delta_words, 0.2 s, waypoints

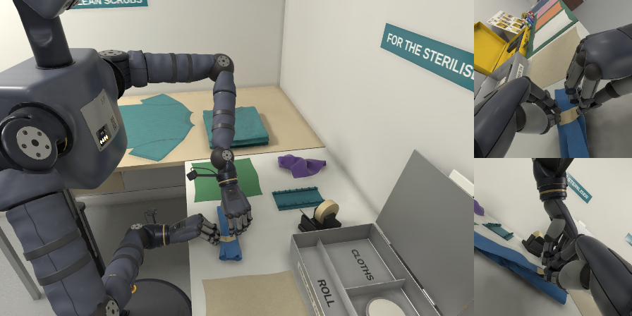R -74 716 655, 76 64 12, 63 -77 11, 0, tips 15 40 126, 21 49 125, 4 48 126, -13 47 122, -28 49 110. L -22 710 663, 4 99 -13, -33 14 93, 0, tips 15 -43 124, 21 -54 125, 4 -52 125, -13 -51 122, -28 -53 109. Base. Camera 1611, -1 56 83, 100 1 0

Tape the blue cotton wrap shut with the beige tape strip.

R right 0t501514496i499493498m500496498r500501500l500500500 L down 1t500497499i500503499m500500499r500500500l500500500 B500500500
